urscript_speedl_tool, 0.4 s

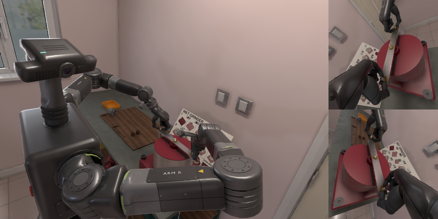R 182 548 681, 0 100 0, 1 0 100, 7, tips 18 31 106, 18 62 107, 6 44 69, -9 40 61, -21 40 55. L 25 548 885, 0 100 0, -97 0 25, 7, tips 18 -31 106, 18 -62 107, 6 -43 70, -10 -40 62, -21 -39 56. Base. Camera 812, 4 43 90, 100 -8 0

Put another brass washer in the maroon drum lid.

speedl(in_tool([0.001, 0.001, -0.014, 0.00, 0.00, 0.00]), a=5) # right
rq_move(246) # right
set_thumb([0.000, 0.000, 0.000]) # right
set_index([0.000, 0.000, 0.000]) # right
set_middle([0.000, 0.000, -0.008]) # right
set_ring([-0.001, 0.001, -0.004]) # right
set_little([-0.001, 0.003, -0.005]) # right
speedl(in_tool([0.000, -0.002, -0.012, 0.00, 0.00, 0.00]), a=5) # left
rq_move(246) # left
set_thumb([0.000, 0.000, 0.000]) # left
set_index([0.000, 0.000, 0.000]) # left
set_middle([0.000, 0.000, -0.008]) # left
set_ring([0.000, 0.000, -0.004]) # left
set_little([-0.001, -0.003, -0.005]) # left
set_base([0.000, 0.000, 0.000])
